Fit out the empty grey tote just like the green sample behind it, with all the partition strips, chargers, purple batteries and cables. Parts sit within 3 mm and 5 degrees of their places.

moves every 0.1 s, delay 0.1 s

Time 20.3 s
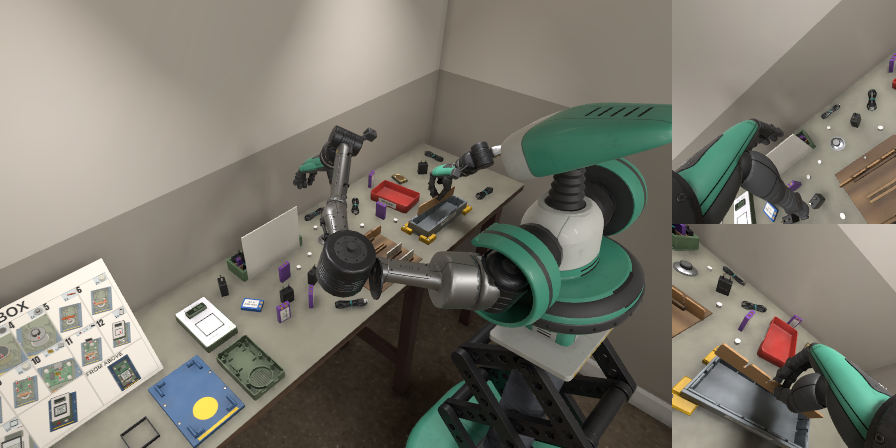C538 R584718563498600506429494571000t516540624i524553625m506554625r490543556l478541551e687650546 L492675504501600499567499426096t515512623i521394624m504394625r487393622l472396602e505643402

R500508498508502494500
R501506499505501496500
R501504499
R501502500
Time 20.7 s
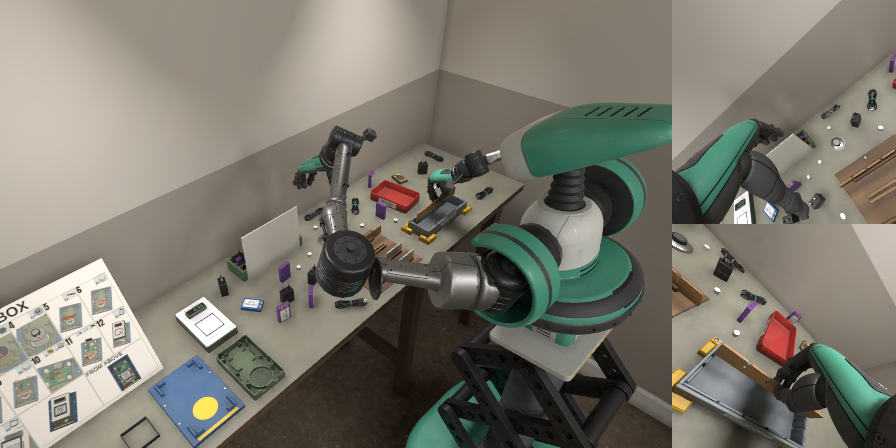C538 R584721563505599515430493571000t516540624i524553625m506554625r490543556l478541551e680650548 L491675504501600499567499426096t515512623i521394624m504394625r487393622l472396602e505643402

hold
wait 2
R500500499
R499502498t502513495i497492496
R499504498
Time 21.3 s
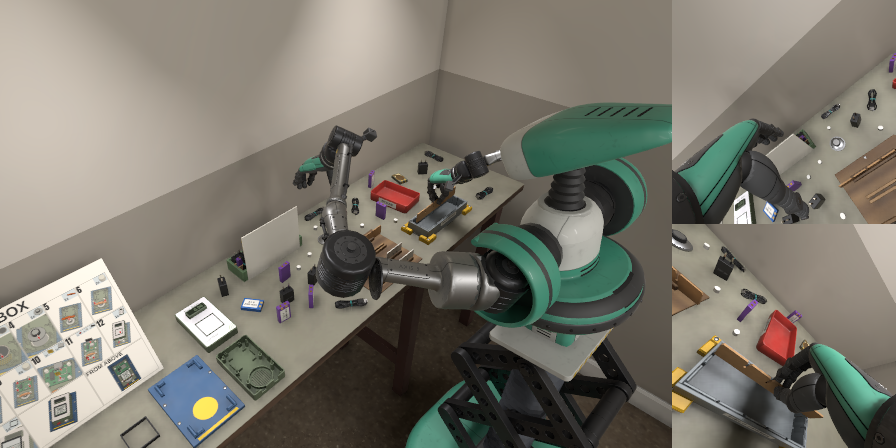C538 R584721563505599515430493571000t516540624i524553625m506554625r490543556l478541551e680650548 L491675504501600499567499426096t515512623i521394624m504394625r487393622l472396602e505643402

R500504499
R501503500
R501503499
R501504499e496498500
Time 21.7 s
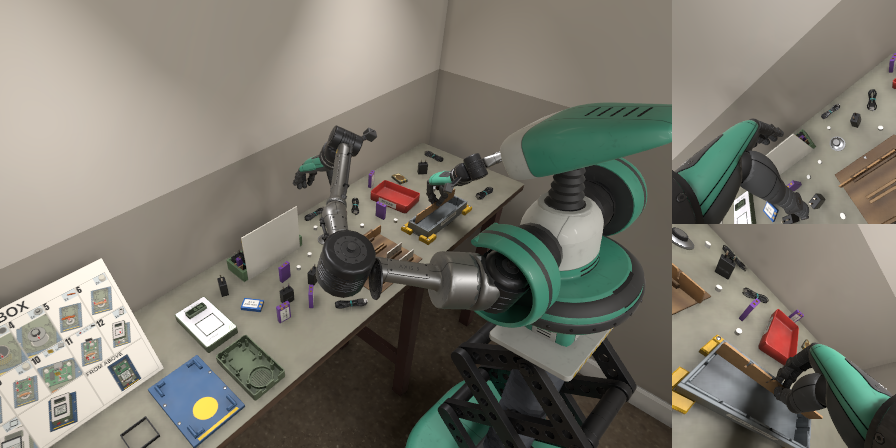C538 R583723563505599515430493571000t515540624i523553625m506554625r490543556l478541551e679650549 L491675504501600499567499426096t515512623i521394624m504394625r487393622l472396602e505643402

R500504499
R500504499
R501506499
R500504500
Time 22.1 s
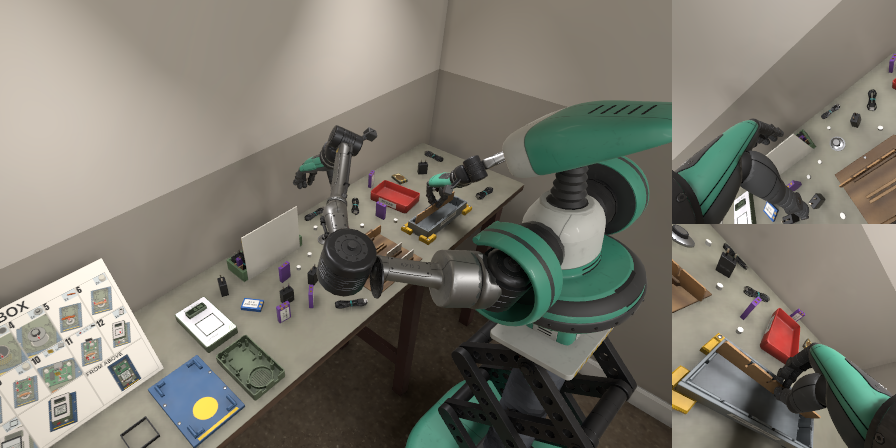C538 R583725563505599515430493571000t515540624i523553625m506554625r490543556l478541551e678650549 L492675504501600499567499426096t515512623i521394624m504394625r487393622l472396602e505642402

R501504499
R501504499
R501504499
R500505499
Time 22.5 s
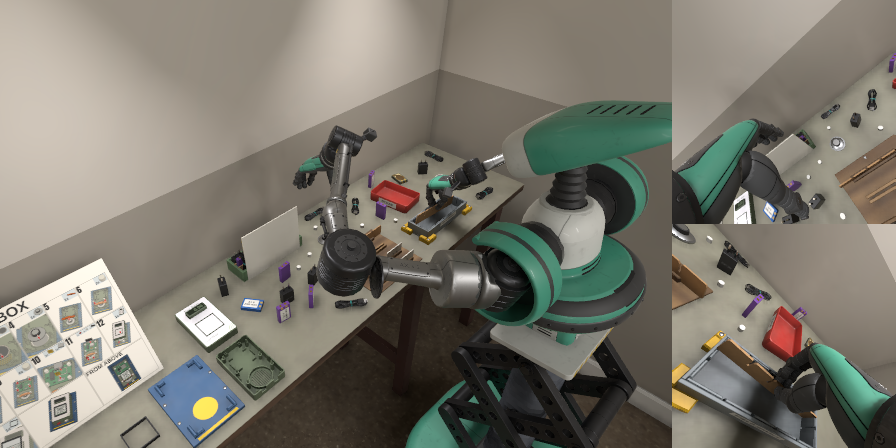C538 R583727563505599515430493571000t515540624i523553625m506554625r490543556l478541551e678651549 L491675504501600499567499426096t515512623i521394624m504394625r487393622l472396602e505642402

R500506499
R500500500i499493498
R501499499
hold
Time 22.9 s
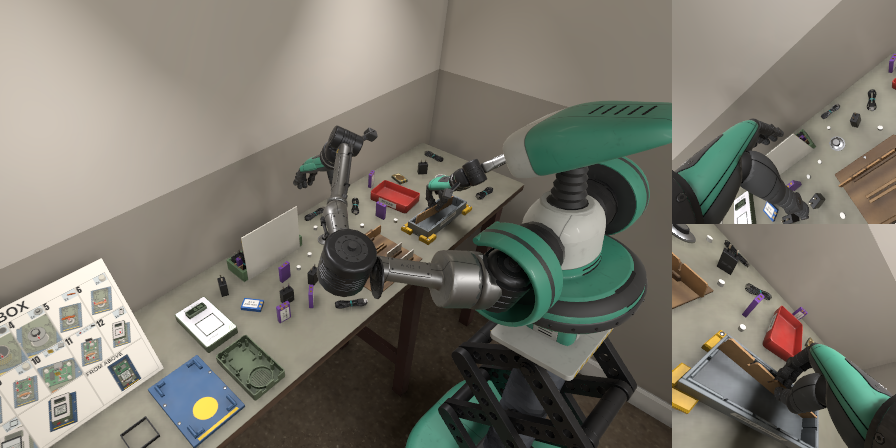C538 R583727563505599515430493571000t515540624i523553625m506554625r490543556l478541551e678651549 L492675504501600499567499426096t515512623i521394624m504394625r487393622l472396602e505642402

hold
hold
hold
R500496499
R500491499
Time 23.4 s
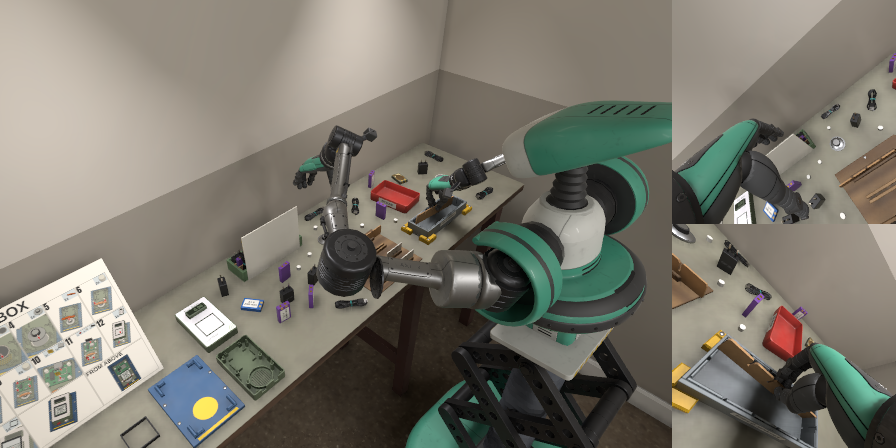C538 R583727563505599515430493571000t515540624i523553625m506554625r490543556l478541551e678651549 L491675504501600499567499426096t515512623i521394624m504394625r487393622l472396602e505642402

R500485499
R501483499
R501483500
R500486500
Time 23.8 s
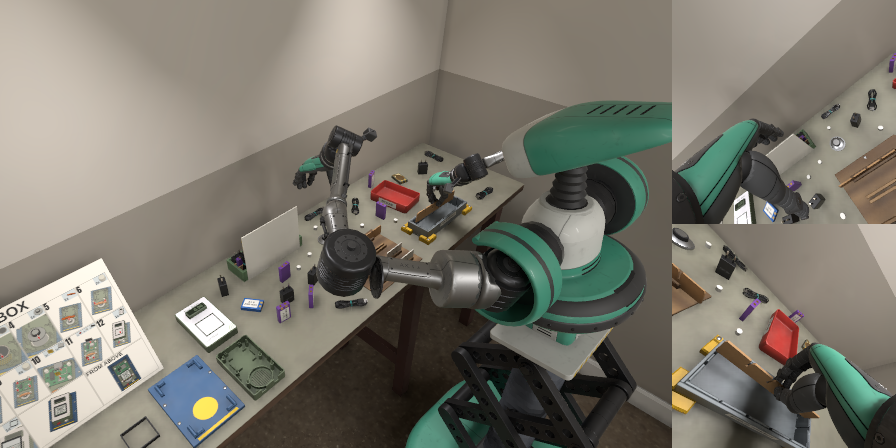C538 R583721562505599515430493571000t516540624i523553625m506554625r490543556l478541551e680649548 L491675504501600499567499426096t515512623i521394624m504394625r487393622l472396602e505642402

R500489500
R501492499
R501495499
hold
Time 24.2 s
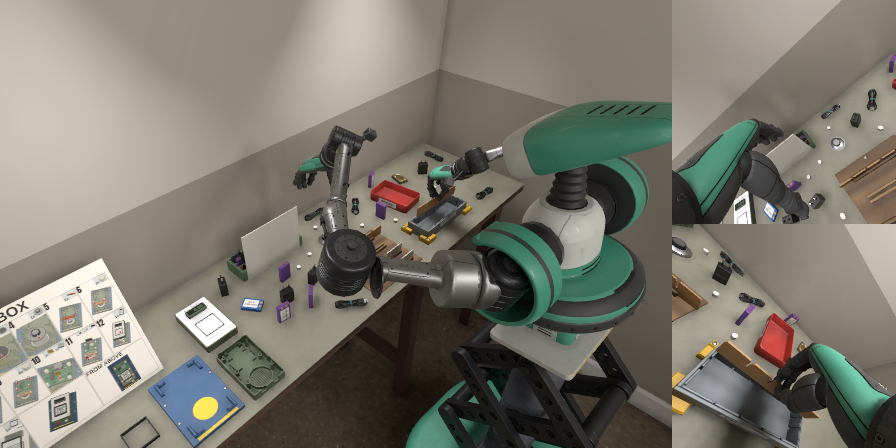C538 R583717563505599515430493571000t516540624i523553625m506554625r490543556l478541551e680648548 L491675504501600499567499426096t515512623i521394624m504394625r487393622l472396602e505642402

hold
hold
R500503499502500499500
R499506499504500497500t501513496
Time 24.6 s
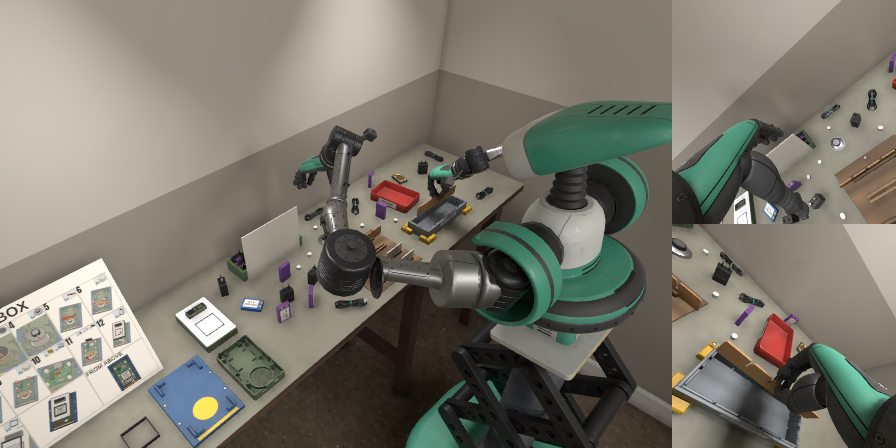C538 R583717563505599516430493571000t516540624i523553625m506554625r490543556l478541551e680648548 L491675504501600499567499426096t515512623i521394624m504394625r487393622l472396602e505642402

R499507498505500497500
R500507499505500497500
R501506499
R501505499
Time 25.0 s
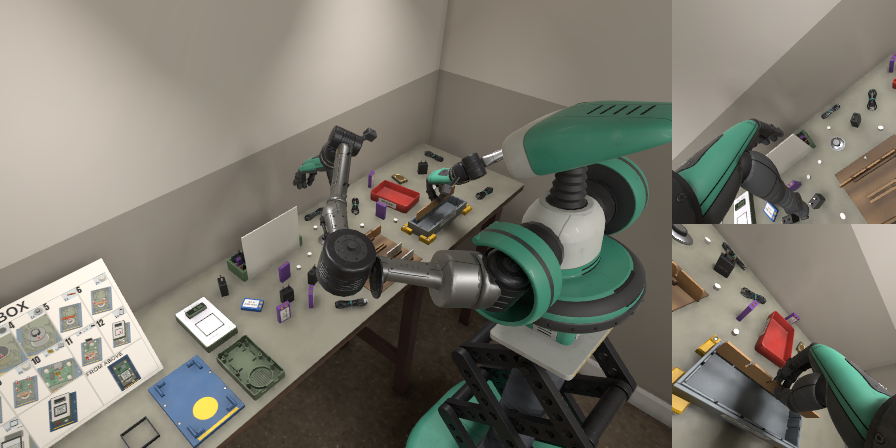C538 R583720563510597522430491571000t515540624i523553625m506554625r490543556l478541551e676648549 L491675504501600499567499426096t515512623i521394624m504394625r487393622l472396602e505642402

hold
hold
hold
R501501499
R501503499500501500500
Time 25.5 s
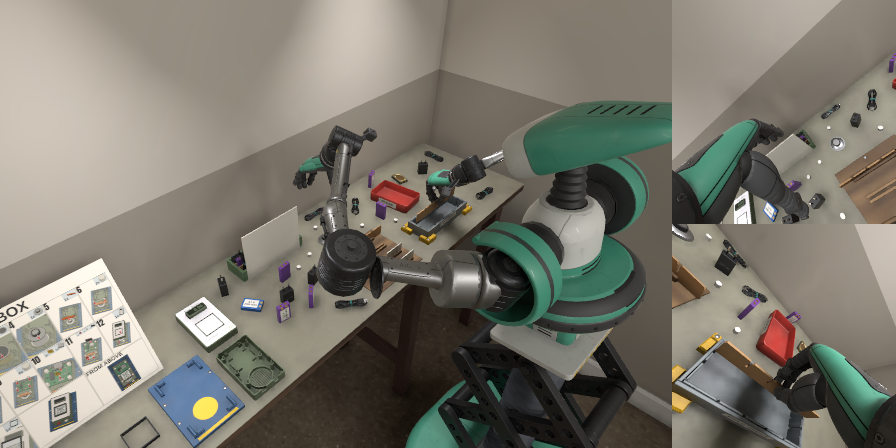C538 R583721563510597522430491571000t515540624i524553625m506554625r490543556l478541551e676649549 L491675504501600499567499426096t515512623i521394624m504394625r487393622l472396602e505642402

R501504500
R500503500
R500503499499500500500
R501503499
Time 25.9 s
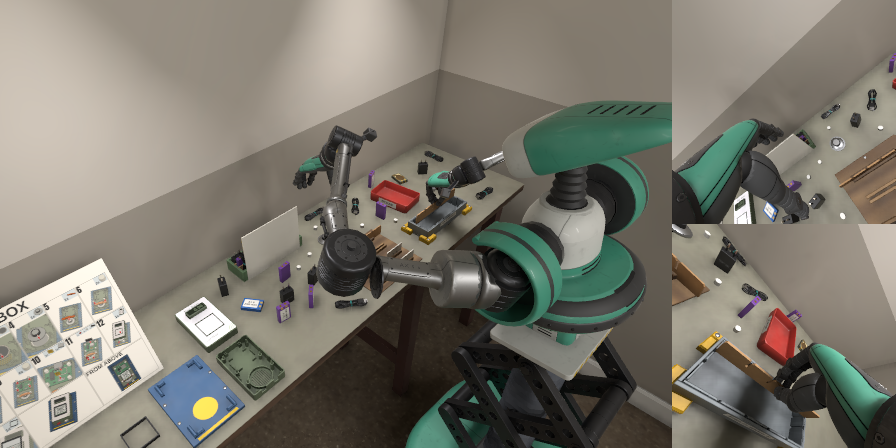C538 R583723563510597522431491571000t515540624i523553625m506554625r490543556l478541551e675649550 L491675504501600499567499426096t515512623i521394624m504394625r487393622l472396602e505642402

R501505499
R501506499
R500500500500500500500
R501499499
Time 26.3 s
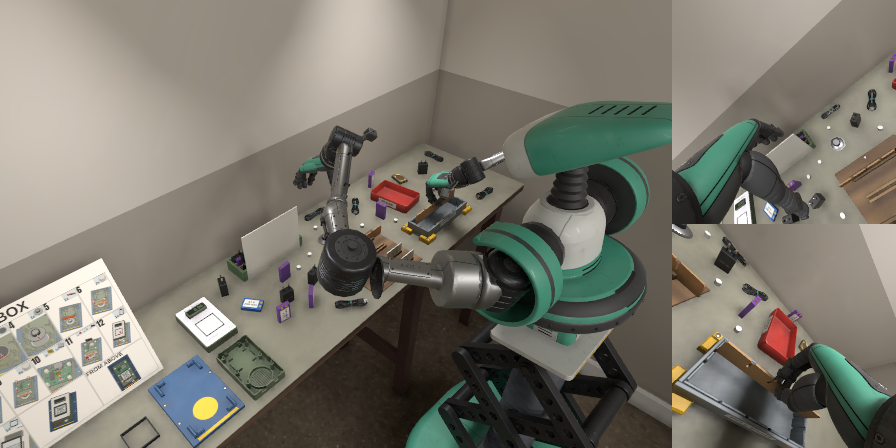C538 R583723563510597521431491572000t514540624i523553625m506554625r490543556l478541551e675649550 L492675504501600499567499426096t515512623i521394624m504394625r487393622l472396602e505642402

hold
R501500499
hold
hold
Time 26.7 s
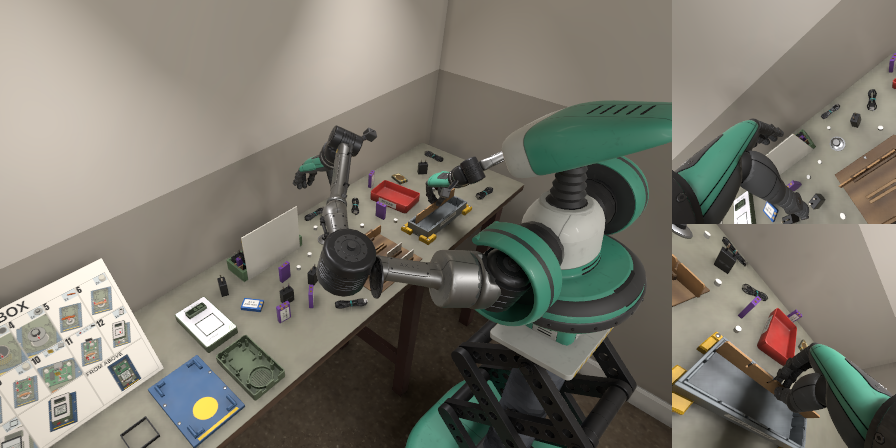C538 R583723563510597521431491572000t515540624i523553625m506554625r490543556l478541551e675649550 L491675504501600499567499426096t515512623i521394624m504394625r487393622l472396602e505642402

R501496499
R501492499
R500490499
R500492499
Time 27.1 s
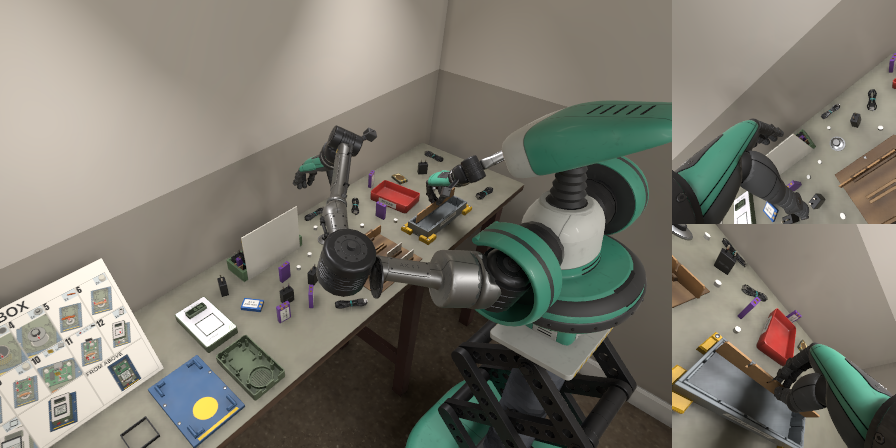C538 R583722562510597521431492571000t515540624i523553625m506554625r490543556l478541551e676649549 L491675504501600499567499426096t515512623i521394624m504394625r487393622l472396602e505642402

R500495500
R501497500500500499500
hold
Rt503513495i498492496
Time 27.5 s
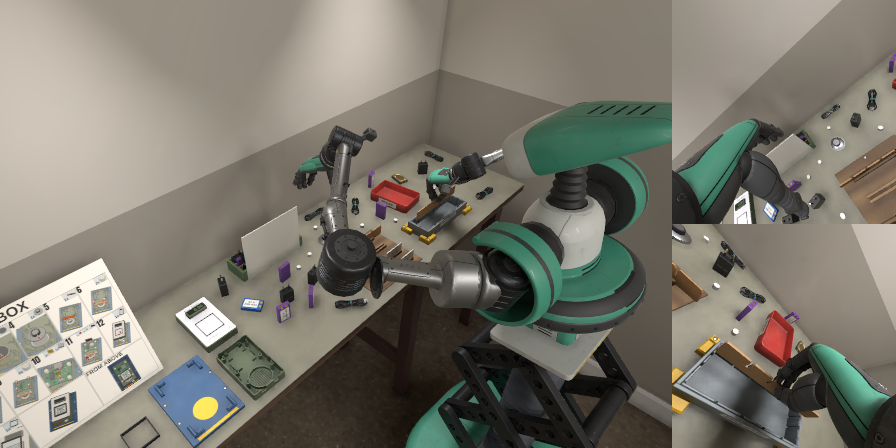C538 R583719562511597521431492571000t515540624i523553625m506554625r490543556l478541551e676648549 L491675504501600499567499426096t515512623i521394624m504394625r487393622l472396602e505642402

R500500499
R501502499
R501503499501501501500
R501504499
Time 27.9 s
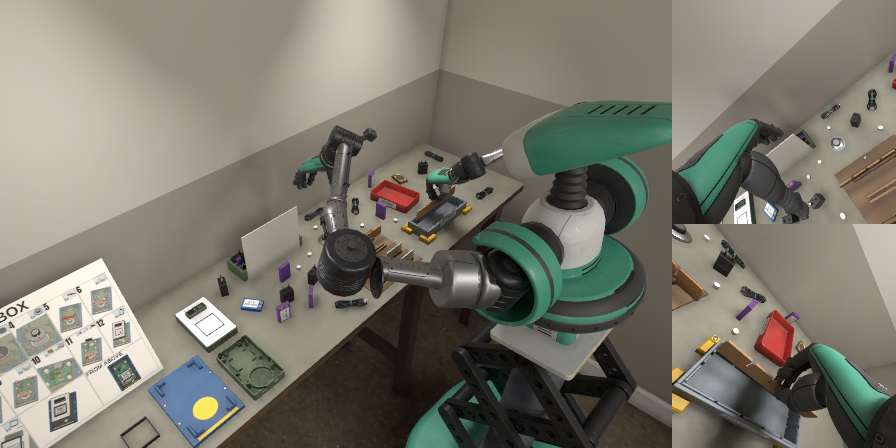C538 R583720562511597521431492572000t515540624i523553625m506554625r490543556l478541551e676648549 L491675504501600499567499426096t515512623i521394624m504394625r487393622l472396602e505642402

R501504499
R501504499
R501504499
R501504499
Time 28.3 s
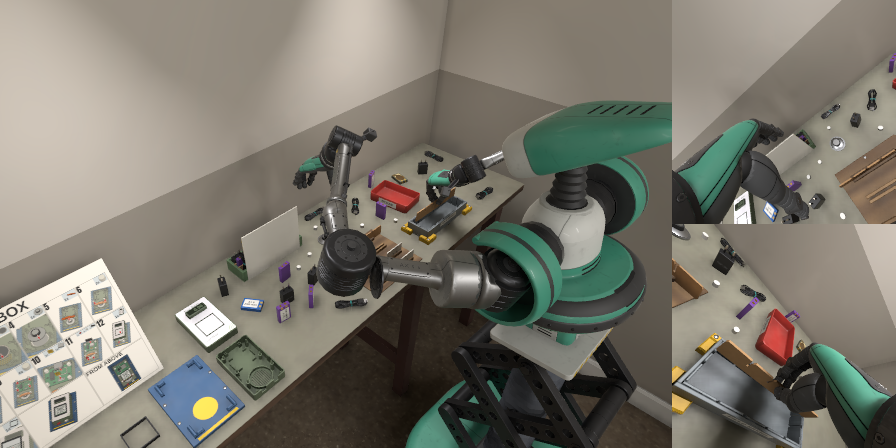C538 R583722562510597522431491572000t515540624i523553625m506554625r490543556l478541551e675649550 L491675504501600499567499426096t515512623i521394624m504394625r487393622l472396602e505642402

R501503499
R500503500
R500503500
R501504499
